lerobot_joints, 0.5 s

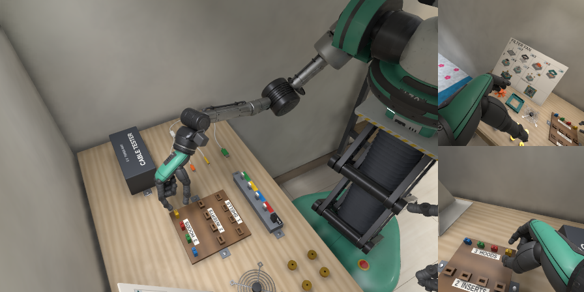R joints 40 20 -5 77 35 -65 26, 671 -245 63, 13 49 -86, 96 -27 -1, 14, tips 16 28 124, 15 70 125, 7 43 74, -10 40 67, -21 39 60. L joints 21 33 6 143 36 -90 85, 471 193 283, 45 -66 -60, -81 -59 4, 96, tips 15 12 123, 21 -106 124, 4 -106 125, -13 -107 122, -28 -104 102. Torso joints 241. Base. Camera 847 171 737, -42 -55 -73, -78 63 -2
{"right_j1.pos": 40.4, "right_j2.pos": 19.5, "right_j3.pos": -4.9, "right_j4.pos": 77.0, "right_j5.pos": 34.7, "right_j6.pos": -65.3, "right_j7.pos": 25.7, "right_grip.pos": 14, "right_thumb_x.pos": 15.6, "right_thumb_y.pos": 28.0, "right_thumb_z.pos": 124.5, "right_index_x.pos": 15.3, "right_index_y.pos": 70.2, "right_index_z.pos": 125.4, "right_middle_x.pos": 6.5, "right_middle_y.pos": 43.3, "right_middle_z.pos": 74.4, "right_ring_x.pos": -10.0, "right_ring_y.pos": 40.1, "right_ring_z.pos": 66.6, "right_little_x.pos": -21.3, "right_little_y.pos": 38.9, "right_little_z.pos": 60.1, "left_j1.pos": 20.7, "left_j2.pos": 33.1, "left_j3.pos": 6.0, "left_j4.pos": 143.4, "left_j5.pos": 36.4, "left_j6.pos": -89.8, "left_j7.pos": 85.0, "left_grip.pos": 100, "left_thumb_x.pos": 15.0, "left_thumb_y.pos": 12.0, "left_thumb_z.pos": 123.1, "left_index_x.pos": 21.1, "left_index_y.pos": -105.6, "left_index_z.pos": 124.2, "left_middle_x.pos": 4.0, "left_middle_y.pos": -106.2, "left_middle_z.pos": 125.3, "left_ring_x.pos": -12.6, "left_ring_y.pos": -106.9, "left_ring_z.pos": 121.5, "left_little_x.pos": -28.1, "left_little_y.pos": -104.4, "left_little_z.pos": 102.2, "t1.pos": 241.4, "forward.pos": 0.0, "left.pos": 0.0, "turn_left.pos": 0.0}

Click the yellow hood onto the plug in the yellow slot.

{"right_j1.pos": 41.0, "right_j2.pos": 18.2, "right_j3.pos": -5.3, "right_j4.pos": 70.4, "right_j5.pos": 34.8, "right_j6.pos": -59.6, "right_j7.pos": 23.0, "right_grip.pos": 11, "right_thumb_x.pos": 15.6, "right_thumb_y.pos": 28.3, "right_thumb_z.pos": 124.6, "right_index_x.pos": 15.4, "right_index_y.pos": 66.8, "right_index_z.pos": 126.0, "right_middle_x.pos": 6.3, "right_middle_y.pos": 43.3, "right_middle_z.pos": 74.5, "right_ring_x.pos": -10.0, "right_ring_y.pos": 40.0, "right_ring_z.pos": 66.2, "right_little_x.pos": -21.3, "right_little_y.pos": 38.9, "right_little_z.pos": 59.8, "left_j1.pos": 20.7, "left_j2.pos": 33.1, "left_j3.pos": 6.0, "left_j4.pos": 143.4, "left_j5.pos": 36.5, "left_j6.pos": -89.8, "left_j7.pos": 84.9, "left_grip.pos": 100, "left_thumb_x.pos": 15.0, "left_thumb_y.pos": 12.0, "left_thumb_z.pos": 123.1, "left_index_x.pos": 21.1, "left_index_y.pos": -105.6, "left_index_z.pos": 124.2, "left_middle_x.pos": 4.0, "left_middle_y.pos": -106.2, "left_middle_z.pos": 125.3, "left_ring_x.pos": -12.6, "left_ring_y.pos": -106.9, "left_ring_z.pos": 121.5, "left_little_x.pos": -28.1, "left_little_y.pos": -104.4, "left_little_z.pos": 102.2, "t1.pos": 241.4, "forward.pos": 0.1, "left.pos": -0.1, "turn_left.pos": 0.0}
